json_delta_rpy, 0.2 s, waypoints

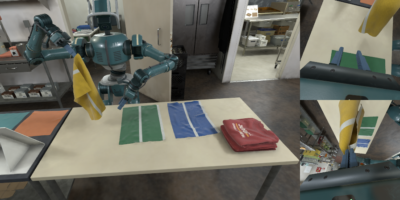R 449 -99 1271, 18 58 -79, -95 -10 -29, 2. L 529 108 999, 7 -61 -79, -100 -2 -7, 41. Base. Camera 1327 273 1524, -85 0 -53, 3 100 -5

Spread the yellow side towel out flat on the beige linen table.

{"right": {"position": {"x": -2.5, "y": 0.7, "z": 0.9}, "rotation": {"roll": -1.7, "pitch": -0.1, "yaw": 12.1}, "grip": 0.00}, "left": {"position": {"x": -4.4, "y": -8.1, "z": 7.6}, "rotation": {"roll": -10.3, "pitch": 1.3, "yaw": -0.8}}, "base": {"forward": -0.1, "left": -0.1, "turn_left": 0.0}}
